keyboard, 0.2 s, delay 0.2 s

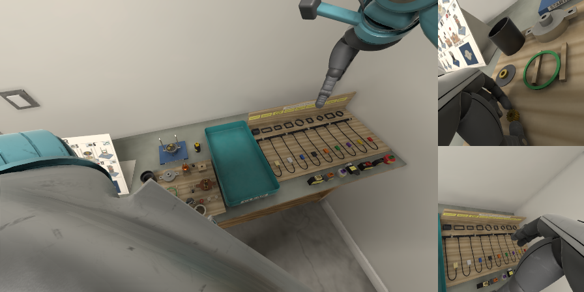R 225 203 310, 0 100 0, 55 0 84, 96, tips 15 -12 123, 21 106 124, 4 106 125. L -239 775 221, -3 100 2, 86 4 -51, 12, tips 17 -28 106, 18 -66 108, 7 -43 74. Base. Camera 781, 0 79 61, 100 0 0

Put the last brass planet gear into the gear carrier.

L> x4 thumb 0 -6 0 index 0 5 0
